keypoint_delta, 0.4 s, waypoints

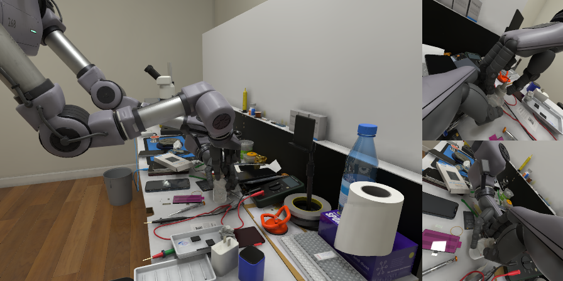R 24 290 665, 0 100 0, 28 0 96, 28, tips 15 25 124, 22 68 125, 5 68 125, -11 40 66, -27 38 59. L 23 330 664, -11 50 -86, -99 1 14, 31, tips 17 -24 124, 23 -70 125, 5 -71 124, -12 -43 56, -28 -40 51. Base. Camera 378, 0 28 96, 100 1 0

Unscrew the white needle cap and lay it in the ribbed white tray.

R498501500502500506498500492t500503500i500495500m500495500r500500500l500500499 L496506499512500499483502503t503455478i498526491m500525490r500500500l500500500
